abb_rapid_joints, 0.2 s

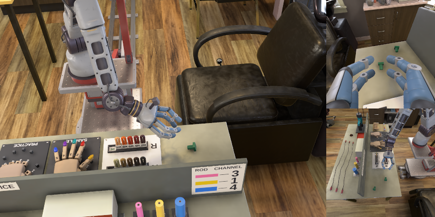R joints -21 33 126 -74 -49 116, 724 369 117, 13 83 -54, 98 -18 -3, 27, tips 18 -22 146, 18 21 147, -18 22 147, -18 -22 146. Torso joints 405. Camera 1620 322 1077, -72 1 -69, 6 100 -5
MoveAbsJ [-21.4,33.2,125.8,-74.2,-49.1,116.2], vmax, fine, tool0;
g_MoveTo 27.3;
Set_thumb [18.4,-21.9,146.4];
Set_index [18.4,21.4,146.6];
Set_middle [-18.4,22.3,146.8];
Set_ring [-18.4,-21.8,146.3];
Set_torso [404.7];

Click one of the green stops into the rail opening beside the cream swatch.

MoveAbsJ [-24.3,39.1,121.9,-70.3,-51.9,111.5], vmax, fine, tool0;
Set_thumb [18.4,-22.1,146.7];
Set_index [18.4,21.7,146.7];
Set_middle [-18.4,22.8,146.3];
Set_ring [-18.4,-22.1,146.4];
